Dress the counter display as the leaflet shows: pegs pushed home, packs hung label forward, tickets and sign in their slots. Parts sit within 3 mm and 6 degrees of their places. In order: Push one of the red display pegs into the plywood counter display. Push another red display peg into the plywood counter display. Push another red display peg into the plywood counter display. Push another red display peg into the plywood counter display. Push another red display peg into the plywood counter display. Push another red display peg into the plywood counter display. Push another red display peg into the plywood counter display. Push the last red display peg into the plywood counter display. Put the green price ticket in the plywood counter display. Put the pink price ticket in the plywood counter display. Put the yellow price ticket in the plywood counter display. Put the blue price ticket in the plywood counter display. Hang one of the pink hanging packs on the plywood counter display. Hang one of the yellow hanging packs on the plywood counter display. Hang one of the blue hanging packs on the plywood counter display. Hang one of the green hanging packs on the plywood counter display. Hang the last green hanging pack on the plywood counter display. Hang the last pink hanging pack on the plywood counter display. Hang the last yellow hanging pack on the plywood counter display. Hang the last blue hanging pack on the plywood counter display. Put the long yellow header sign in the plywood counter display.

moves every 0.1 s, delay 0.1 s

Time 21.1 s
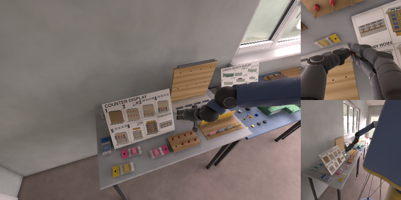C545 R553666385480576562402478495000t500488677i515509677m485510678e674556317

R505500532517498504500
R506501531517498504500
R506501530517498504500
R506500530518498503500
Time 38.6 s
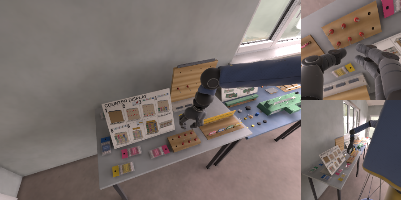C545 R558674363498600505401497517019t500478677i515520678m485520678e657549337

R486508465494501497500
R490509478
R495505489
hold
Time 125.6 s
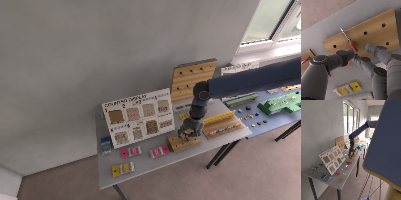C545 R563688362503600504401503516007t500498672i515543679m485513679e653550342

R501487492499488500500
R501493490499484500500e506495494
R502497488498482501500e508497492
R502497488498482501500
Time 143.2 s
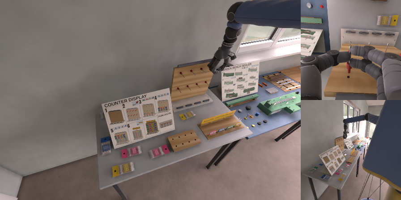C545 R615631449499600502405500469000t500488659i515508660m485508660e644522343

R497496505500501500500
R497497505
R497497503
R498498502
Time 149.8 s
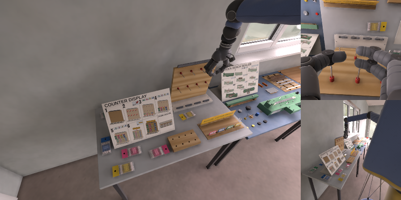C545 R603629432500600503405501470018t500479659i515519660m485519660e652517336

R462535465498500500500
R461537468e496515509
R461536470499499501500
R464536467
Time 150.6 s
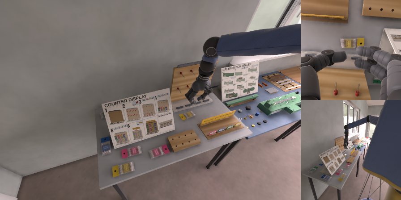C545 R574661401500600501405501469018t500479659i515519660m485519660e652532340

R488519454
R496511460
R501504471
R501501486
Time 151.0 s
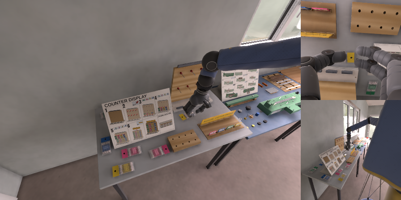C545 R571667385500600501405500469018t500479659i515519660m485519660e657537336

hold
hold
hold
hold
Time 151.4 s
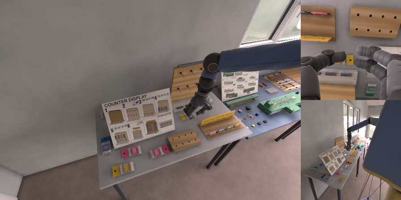C545 R571667384500600500405500469018t500479659i515519660m485519660e657537336

hold
Rt500493506i500507506m500507506
Rt500475516i500527517m500527517
R499498499t500448521i500553520m500553520
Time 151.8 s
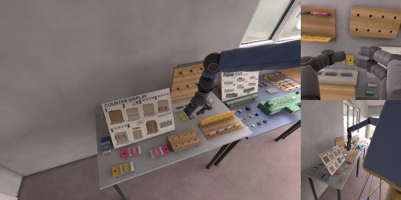C545 R571667384500600500405500469033t500472665i515527667m485527667e657537336

Rt500441512i500562511m500562511
Rt500456503i500545502
Rt500478497
Rt500489497i500508498m500509498
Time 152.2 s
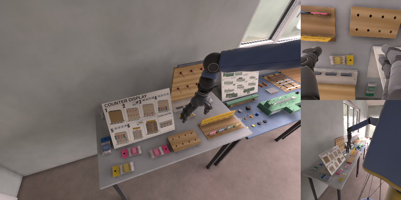C545 R571667384500600500405500469151t500414678i515587679m485587679e657537336

hold
hold
Rt500506500i500496500m500495500
Rt500513500i500488500m500488500
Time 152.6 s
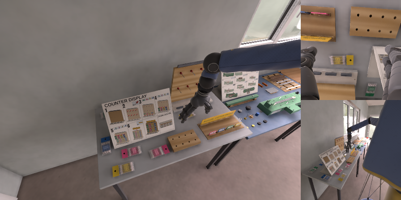C545 R571667384500600500405500469152t500410677i515589678m485590678e657537336

Rm500488500
Rt500510499i500490499m500489499
Rt500506500i500490500m500489500
Rt500506500i500489500m500489500
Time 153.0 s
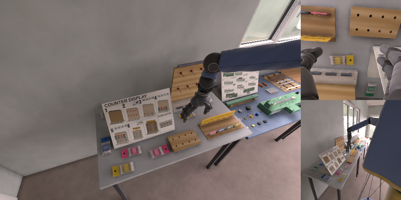C545 R571667384500600500405500469128t500424677i515574678m485574678e657537336

Rt500505500i500488500m500488500
Rt500506500i500489500m500488500
Rt500507500i500489500m500488500
Rt500508500i500488500m500488500
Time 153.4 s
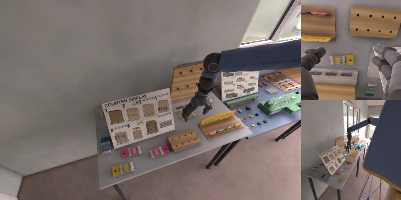C545 R571667384500600500405500469107t500431677i515561678m485560678e657537336

Rt500508500i500488500m500488500
Rt500509500i500488500m500488500
Rt500509500i500488500m500488500
Rt500509500i500488500m500488500
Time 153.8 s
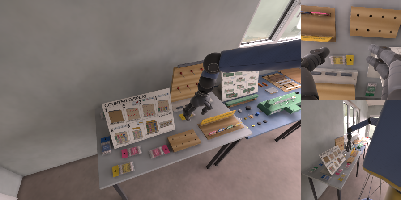C545 R571667384500600500405500469083t500441677i515547678m485546678e657537336

Rt500509500i500488500m500488500
Rt500509500i500488500m500488500
Rt500511500i500488500m500488500
Rt500512500i500487500m500488500
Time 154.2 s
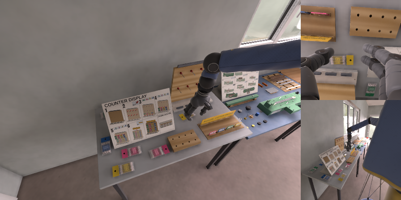C545 R571667384500600500405500469058t500452677i515533678m485532678e657537336

Rt500512500i500487500m500488500
Rt500512500i500494500m500494500
Rt500512500i500495500m500495500
Rt500513500
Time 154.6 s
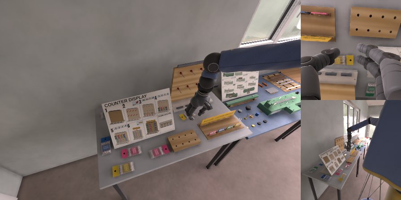C545 R571667384500600500405500469033t500467677i515522678m485522678e657537336

Rt500505500m500499500
Rt500503499i500496499m500496499
Rt500504500i500499500m500499500
Rt500504499i500498499m500498499
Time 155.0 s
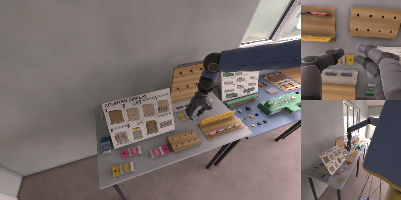C545 R571667384500600500405500469023t500474676i515519678m485519678e657537336

Rt500506499i500497499m500497499
Rt500503500i500501500m500501500
Rt500502500i500499500m500499500
Rt500500501i500502501m500502501
hold
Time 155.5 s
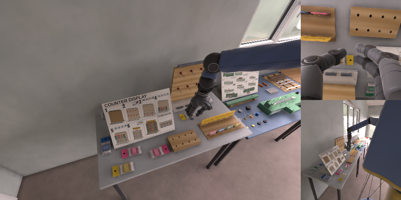C545 R571667384500600500405500469019t500478677i515519678m485520678e657537336

hold
Ri500501500
R500498499501502500500
R504496498504511501500
R512496497507521503500
R528501495509528505500e539513458
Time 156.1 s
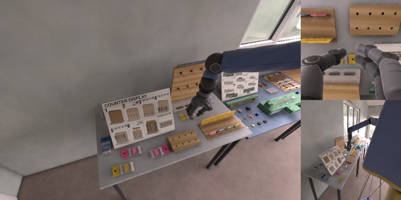C545 R574666384498600506401499485019t500478677i515520678m485520678e662538331

R542508493509530507500e545515446
R550513493509529508500e545517439
R552515494508528508500e542521436
R551515494507527509500e540525430
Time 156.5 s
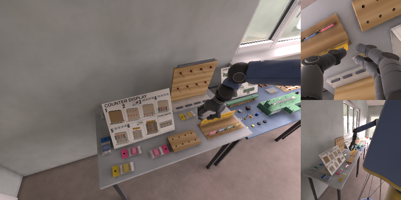C545 R594672382493598520405488528019t500478677i515520678m485520678e680545307

R551514494507526510500e535525429
R553513494507526510500e530524427
R555513495508526511500e525521427
R555514494507527513500
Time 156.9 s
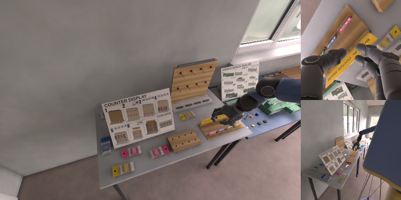C545 R618679380489594533426470560019t500478677i515520678m485520678e693555277

R554515494507528515500
R545515494507527516500
R530513496506524515500
R515511498505518511500
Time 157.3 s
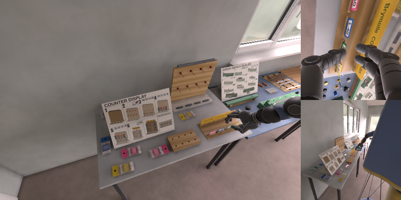C545 R637685379484587547463451579019t500478677i515520678m485520678e697561254

R504509499503510506500
R500506499501504503500
hold
hold
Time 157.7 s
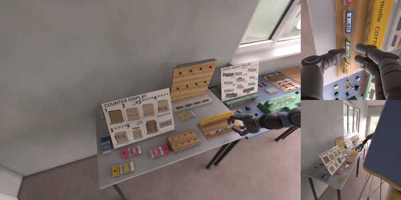C545 R639689379483585550474447581019t500478677i515520678m485520678e697561251

hold
hold
hold
R498498501
hold
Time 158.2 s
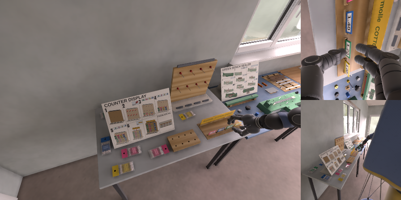C545 R639689379483585550474447581019t500478677i515520678m485520678e697561252

hold
hold
Rt500506499i500503499m500503499
hold
Rt500506499
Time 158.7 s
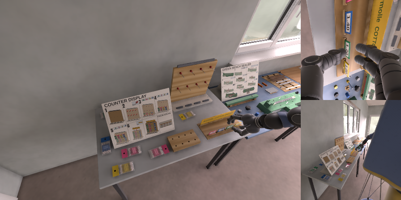C545 R638688379483585550474447581017t500481676i515521678m485521678e697561252

Rt500506499i500504500m500504500
Rt500506499i500505501m500505501
Rt500506499
Rt500506498i500505500m500505500
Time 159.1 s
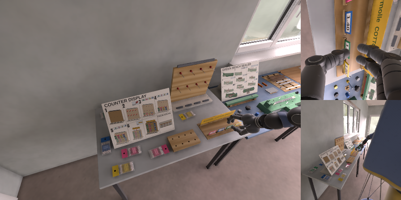C545 R638688379483585550474447581015t500488675i515526678m485525678e697561252

Rt500505498i500504500m500504500
Rt500504499i500504500m500504500
Ri500504500m500504500
hold
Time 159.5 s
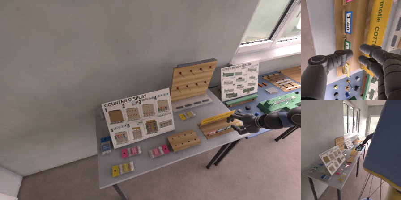C545 R638688379483585550474447581015t500494674i515532678m485531678e697561252

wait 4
R500499498
hold
hold
hold
R501505499
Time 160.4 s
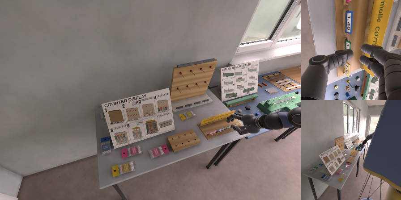C545 R639689379483585550474447581015t500495674i515532678m485532678e697561252

R503511499500501500500
R502513499
R500512499
R500510500
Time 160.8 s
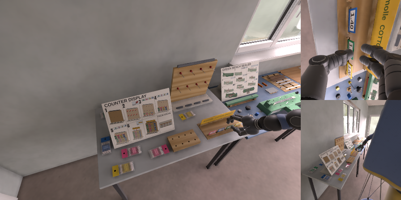C545 R640694379484585550474447581015t500495674i515533678m485532678e697561255

R499507500
R499503500
R499500499
hold
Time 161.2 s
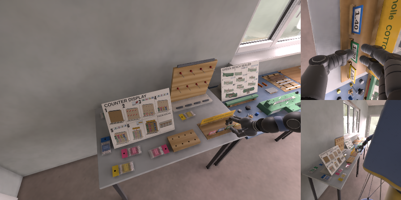C545 R640697379484585550474447581015t500495674i515533678m485532678e697561256

hold
Rt500507496i500497501m500497501
hold
Ri500497501m500497501
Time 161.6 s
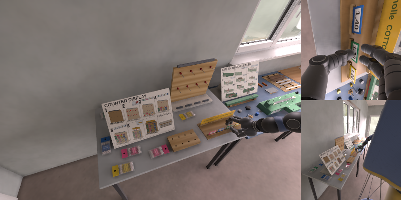C545 R640697379484585550474447581009t500499671i515531679m485531679e697561257

Ri500497501m500497501
Ri500497501m500497501
Ri500497501m500497501
Ri500497501m500497501
Ri500496501m500496501
Ri500496500m500495500
Ri500495500m500495500
